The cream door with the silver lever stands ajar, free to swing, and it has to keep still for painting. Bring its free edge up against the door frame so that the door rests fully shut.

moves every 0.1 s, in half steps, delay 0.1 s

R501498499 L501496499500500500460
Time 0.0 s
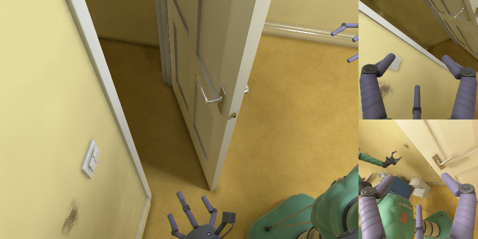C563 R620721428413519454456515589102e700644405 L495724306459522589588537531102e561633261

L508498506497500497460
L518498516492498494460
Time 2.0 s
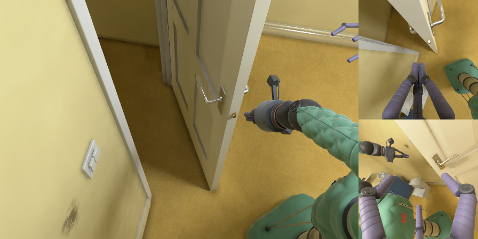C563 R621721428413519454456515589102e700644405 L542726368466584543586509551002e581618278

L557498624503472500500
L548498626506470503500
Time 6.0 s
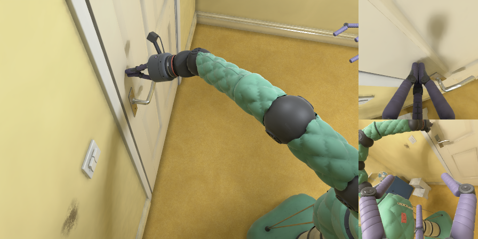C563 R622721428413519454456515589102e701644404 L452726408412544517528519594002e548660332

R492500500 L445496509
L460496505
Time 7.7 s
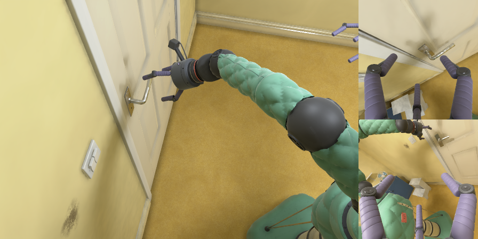C563 R621721428413519454456515589102e701643404 L476726397423562516532516593101e555643321

L556498468
L533498479499500493500
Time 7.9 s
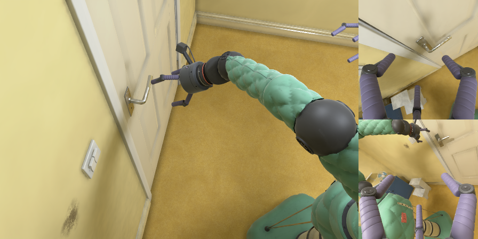C563 R621721428413519454456515589102e701644404 L482726394426565515532516593102e558640318

hold
hold
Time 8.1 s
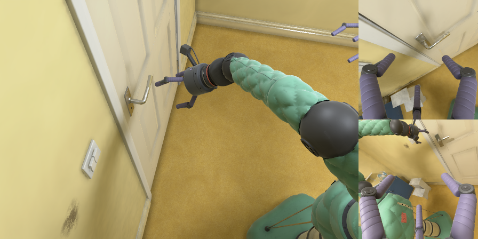C563 R621721428413519454456515589102e701644404 L484727392426566515533516593102e559638316

hold
hold
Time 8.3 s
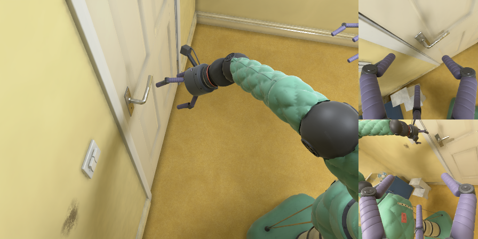C563 R621721428413519454456515589102e701644404 L485727392427567514533516593102e560638316

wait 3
L501494496
L501492496
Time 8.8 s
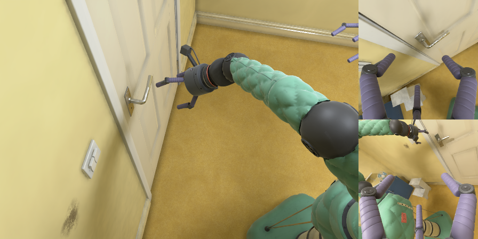C563 R621721428413519454456515589102e701643404 L485727392427567514533516593102e560638316

hold
hold
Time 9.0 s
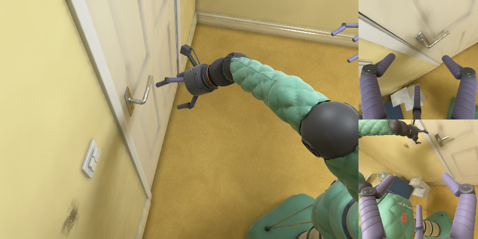C563 R621721428413519454456515589102e701643404 L485726392427567514533516593102e560638315

hold
hold
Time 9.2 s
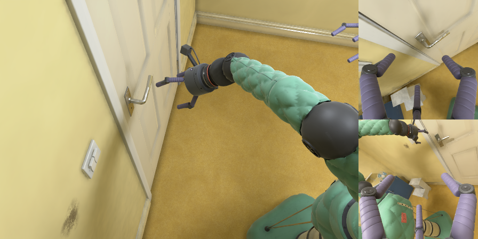C563 R621721428413519454456515589102e701643404 L485726392427567514533516593102e560637315

hold
hold
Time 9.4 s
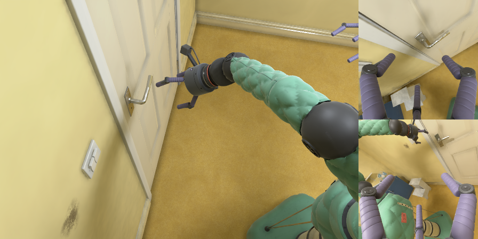C563 R621721428413519454456515589102e701643404 L485726392427567514533516593102e560637315

hold
hold
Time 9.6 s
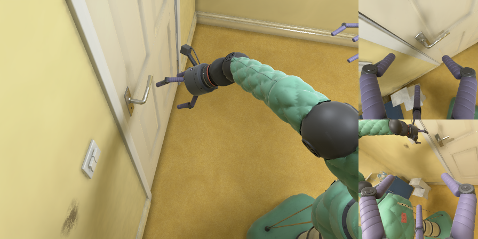C563 R621721428413519454456515589102e701643404 L485726392427567514533516593102e560637315

hold
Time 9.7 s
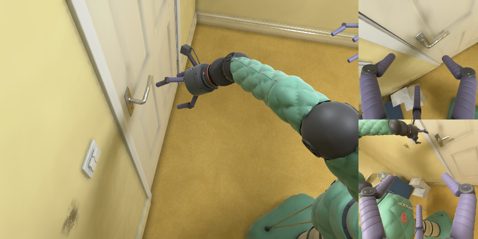C563 R621721428413519454456515589102e701643404 L485726392427567514533516593102e560637315

hold
hold
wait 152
done
